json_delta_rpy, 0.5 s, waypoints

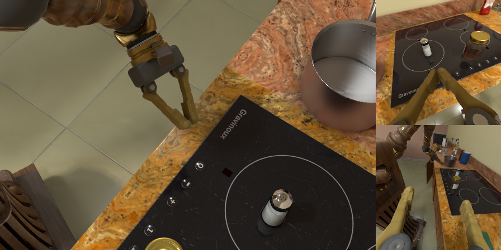R 459 -89 1309, -21 91 -36, 98 18 -13, 100. L 359 483 1153, 84 6 -54, 16 -98 14, 0. Camera 701 232 1898, -39 29 -87, 54 84 4

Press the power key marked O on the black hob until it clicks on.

{"right": {"position": {"x": 0.1, "y": 0.0, "z": 0.0}}, "left": {"position": {"x": 31.9, "y": 17.7, "z": -100.5}, "rotation": {"roll": 6.4, "pitch": 3.7, "yaw": 8.7}}}
